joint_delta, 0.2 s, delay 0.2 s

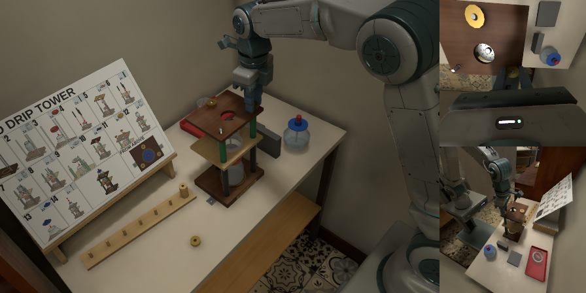R joints -8 22 -19 91 8 68 157, 568 -57 283, 0 0 -100, 18 -98 0, 26. Torso joints 433. Camera 88 473 844, 54 -46 -70, -69 -72 -7

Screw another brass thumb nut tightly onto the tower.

R434514406498549508659474
